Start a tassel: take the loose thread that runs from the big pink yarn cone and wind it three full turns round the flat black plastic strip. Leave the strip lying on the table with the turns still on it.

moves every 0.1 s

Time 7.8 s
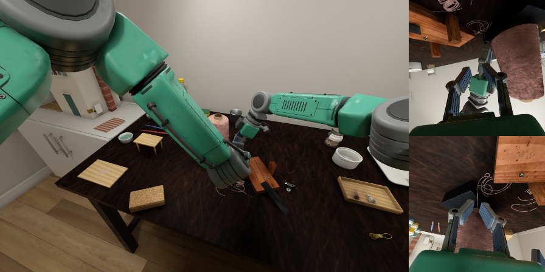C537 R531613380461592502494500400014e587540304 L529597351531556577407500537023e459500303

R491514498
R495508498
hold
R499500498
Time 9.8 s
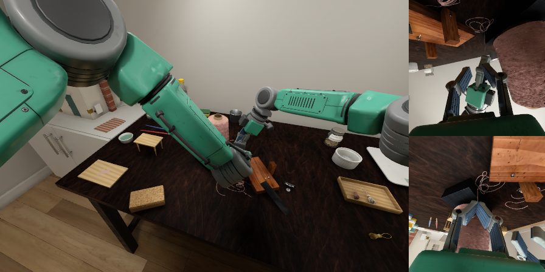C537 R535606379459591500501500400000e592538303 L532600358530552580407500535023e460508307

R520472490500487502500 L517524541507496497500
R512481492 L512514525505498498500
R504491495500497500500 L504504508503500499500
R498498497499499500500
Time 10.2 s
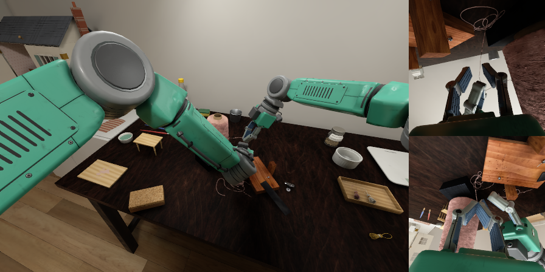C537 R540599376458591495512500401000e596534301 L537608369528546584405500532023e464521309

hold
hold
hold
L499498499
hold
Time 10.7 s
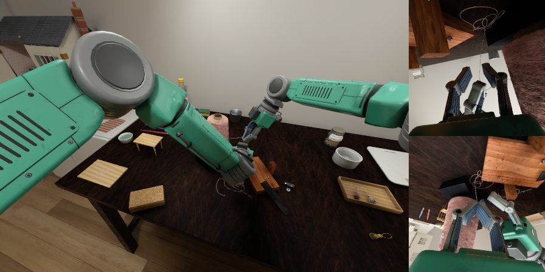C537 R540599376458590494513500401000e596535301 L537607369529546584405500532023e464521309

L501500509
L505504521
L507506528
L507506527
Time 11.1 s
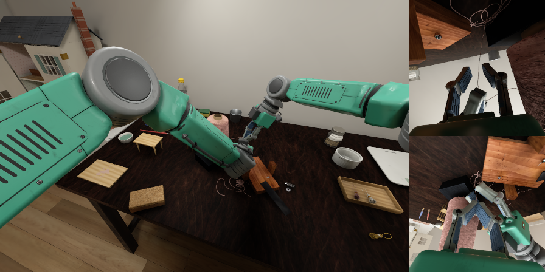C537 R540599376458590494513500401000e596535301 L539610378529546584405500532023e465525310

L505502517
L502500506
hold
L499498499500500499477
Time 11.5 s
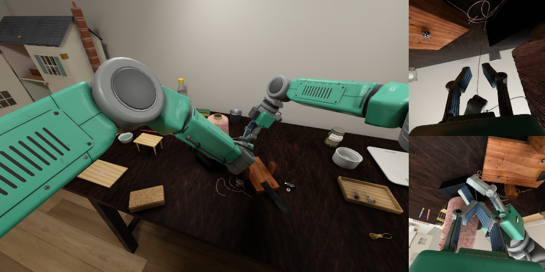C537 R540599376458590494513500401000e596535301 L540611381529546584405500532023e466529310

hold
hold
hold
hold
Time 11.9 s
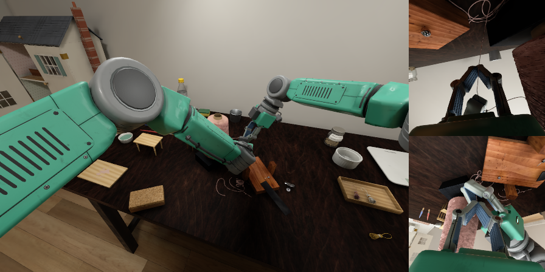C537 R540599376458590494513500401000e596535301 L540610381529546584405501532000e466529310

hold
hold
hold
L496497493
L494495487
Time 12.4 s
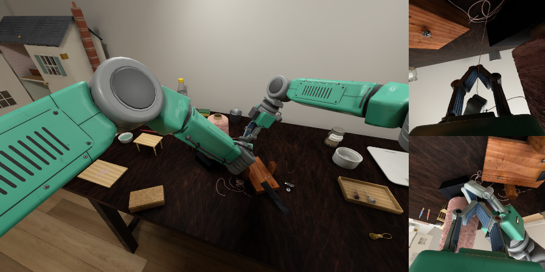C537 R540599376458590494513500401000e596535301 L540610380529546584405500532000e466528310

L494494483
R499498498500500500520 L494494483
L494494484
L493494485
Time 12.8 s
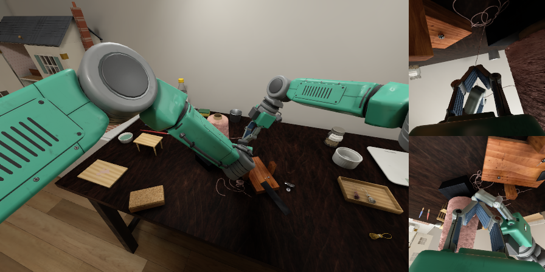C537 R540599376458590494513499401002e596535301 L538608374529546584405501532000e464523310

L493494484
L493493484
L492492481499503501500
R501496498 L490490478497508502500
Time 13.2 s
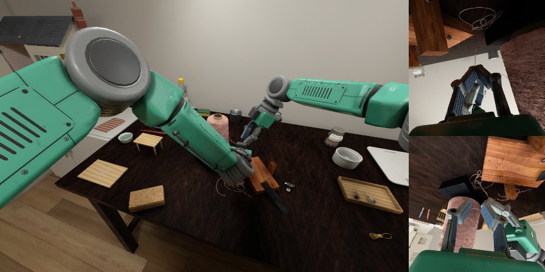C537 R540599376458590494513499401020e596535301 L535606367530546583406500534000e462519310

R509483496501501499500 L488488477495510503500
R517472492501503499504 L487487477494511503500
R520476486500509499500 L486487476494511503500
R517490479499515500508 L485489476495512502500
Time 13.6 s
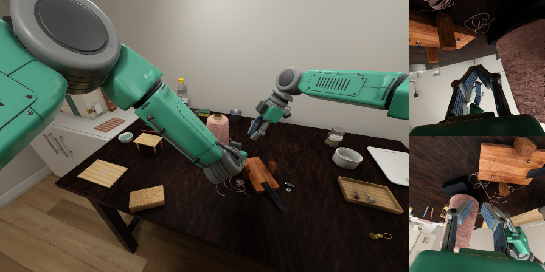C537 R546592373458591497507500400020e604528298 L531602358540553574412500548000e453509309

R514500474500518500500e537488481 L483492477495513502500
R514503472500518500511e536490479 L482494478496515503500
R514504471500518500500 L480496479497517503500e462495505
R515504470499518499515 L479499479497518503500e452506509
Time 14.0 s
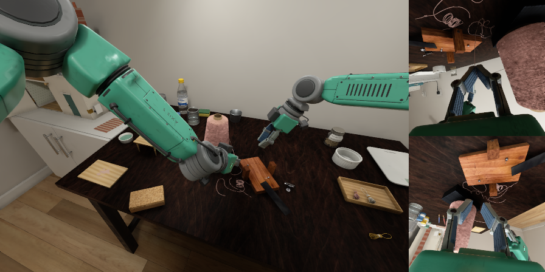C537 R552593362459591508481500402020e619523289 L523600349552559562424499565000e440503310

R515504470499518499500 L477500480497518502500e441518512
R514504471500518499505 L477500481498518502500e440523510
R514505471500519500500 L477500481498518502500e446519504
R514505471499519500504 L479500482498517502500e458512499
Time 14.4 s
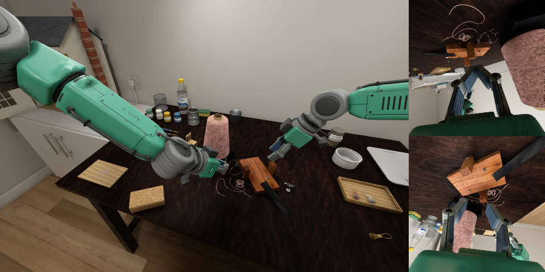C537 R559596350463591519456500410038e629515279 L515600341564563545443499582000e416510313

R513507472499518499500 L487500487498510501500e476507499
R511510473499518499500 L495499495499504500500e492503500
R508517471499518499500
R506524468498518498500
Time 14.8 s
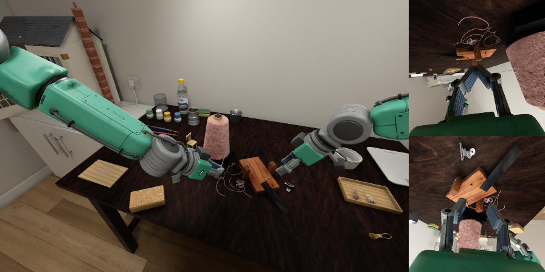C537 R564601339470591527434500425042e631507272 L512601338567564537451500587000e410512313

R502529467498518498500e484485506
R500532468498519498500e485496512
R499536468497519498500e494513514
R498534471498518499500
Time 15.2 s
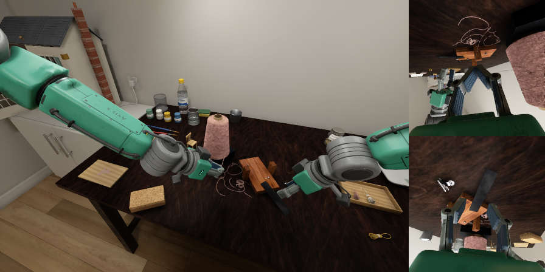C537 R565615326480593530417500444042e627505276 L512601338567564537451500587000e410512313

R498521481499512499500 L499499499
hold
hold
R499498500
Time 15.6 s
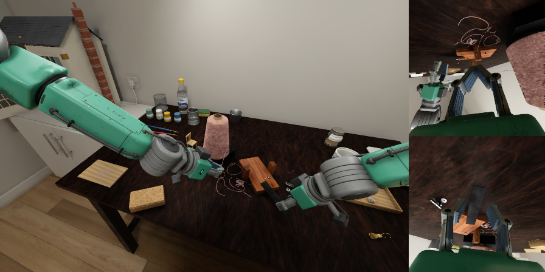C537 R565620321484593531412500453042e628511277 L511600338567564537451500587000e410511313

hold
hold
R499509500
R499518501500499501500
